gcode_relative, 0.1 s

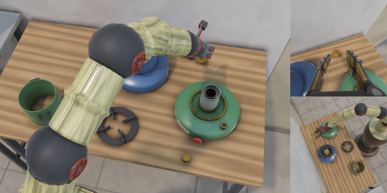R 847 -164 177, 63 -9 -77, -15 -99 0, 56. Camera 54 -287 1151, 45 22 -86, 37 -93 -5

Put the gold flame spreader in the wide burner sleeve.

G91 G1 X15.7 Y2.3 Z-15.1 A0.1 B1.2 C3.6 S56.2
